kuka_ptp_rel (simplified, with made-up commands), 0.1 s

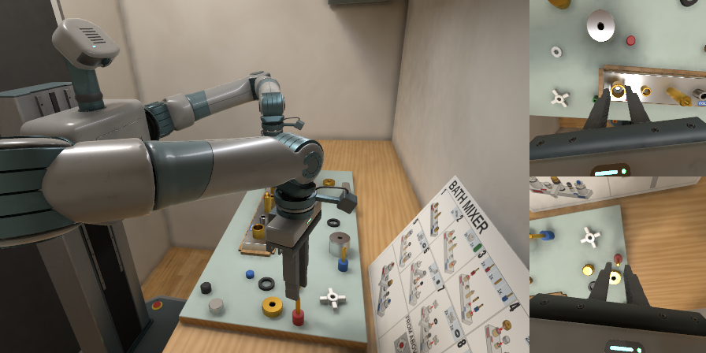R joints 114 39 -115 96 -72 80 -114, 635 -245 114, 0 0 -100, -26 -97 0, 26. L joints 103 52 -96 126 99 -88 89, 484 240 90, 0 -1 -100, 26 -97 0, 33. Torso joints 599. Base. Camera 713 -698 556, -25 87 -42, 97 25 -5

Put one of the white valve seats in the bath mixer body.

L: PTP_REL {A1 0.51, A2 -0.03, A3 0.40, A4 -0.15, A5 0.73, A6 -0.48, A7 -1.08}
